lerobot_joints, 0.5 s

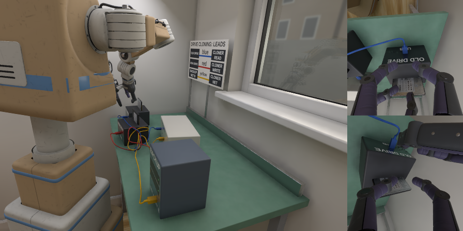R joints 96 3 -116 84 -44 -25 113, 529 -19 160, 56 24 -79, 40 76 51, 27, tips 0 -23 146, 0 21 147. L joints 91 4 -109 66 -53 4 10, 506 38 131, 20 -28 -94, 82 57 0, 27, tips 0 22 145, 0 -22 146. Torso joints 509. Base. Camera -467 -547 446, 91 24 -33, 27 -96 4
{"right_j1.pos": 96.0, "right_j2.pos": 2.8, "right_j3.pos": -116.2, "right_j4.pos": 84.1, "right_j5.pos": -44.4, "right_j6.pos": -25.0, "right_j7.pos": 113.0, "right_grip.pos": 22, "right_thumb_x.pos": 0.0, "right_thumb_y.pos": -22.5, "right_thumb_z.pos": 146.4, "right_index_x.pos": 0.0, "right_index_y.pos": 21.4, "right_index_z.pos": 146.7, "left_j1.pos": 91.2, "left_j2.pos": 4.1, "left_j3.pos": -108.7, "left_j4.pos": 65.9, "left_j5.pos": -52.6, "left_j6.pos": 3.9, "left_j7.pos": 9.9, "left_grip.pos": 21, "left_thumb_x.pos": 0.0, "left_thumb_y.pos": 21.7, "left_thumb_z.pos": 145.5, "left_index_x.pos": 0.0, "left_index_y.pos": -21.6, "left_index_z.pos": 146.3, "t1.pos": 508.8, "forward.pos": 0.0, "left.pos": 0.0, "turn_left.pos": 0.0}

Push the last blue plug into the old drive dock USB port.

{"right_j1.pos": 98.3, "right_j2.pos": 3.0, "right_j3.pos": -116.2, "right_j4.pos": 86.1, "right_j5.pos": -45.8, "right_j6.pos": -25.7, "right_j7.pos": 111.5, "right_grip.pos": 22, "right_thumb_x.pos": 0.0, "right_thumb_y.pos": -22.8, "right_thumb_z.pos": 145.8, "right_index_x.pos": 0.0, "right_index_y.pos": 21.5, "right_index_z.pos": 146.9, "left_j1.pos": 93.8, "left_j2.pos": 6.9, "left_j3.pos": -106.5, "left_j4.pos": 70.8, "left_j5.pos": -54.3, "left_j6.pos": 3.7, "left_j7.pos": 11.1, "left_grip.pos": 21, "left_thumb_x.pos": 0.0, "left_thumb_y.pos": 21.5, "left_thumb_z.pos": 145.4, "left_index_x.pos": 0.0, "left_index_y.pos": -21.9, "left_index_z.pos": 146.4, "t1.pos": 508.8, "forward.pos": 0.0, "left.pos": 0.0, "turn_left.pos": 0.0}
